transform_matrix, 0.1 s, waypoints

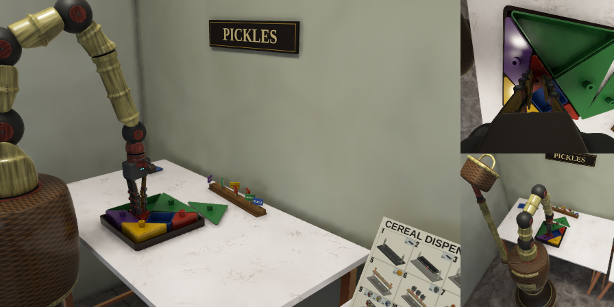R 405 -152 84, 0 1 -100, 100 -7 0, 20. Base. Camera -626 -1242 757, 79 53 -31, 56 -83 -1
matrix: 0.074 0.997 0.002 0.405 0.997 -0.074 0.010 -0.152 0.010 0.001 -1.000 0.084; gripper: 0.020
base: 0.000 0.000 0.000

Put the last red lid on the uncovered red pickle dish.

matrix: 0.089 0.996 0.004 0.405 0.996 -0.089 0.009 -0.151 0.010 0.003 -1.000 0.079; gripper: 0.000
base: 0.001 0.000 0.000
